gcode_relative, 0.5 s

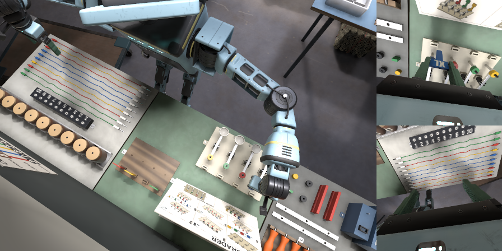R 362 -337 381, 0 0 -100, 0 -100 0, 110. L 423 678 145, 0 0 -100, -1 -100 0, 43. Base. Camera 584 440 1107, -27 -15 -95, -48 88 0

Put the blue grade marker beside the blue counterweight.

T2 G91 G1 X1.3 Y6.1 Z-6.3 A0.0 B0.0 C-0.3 S33.1
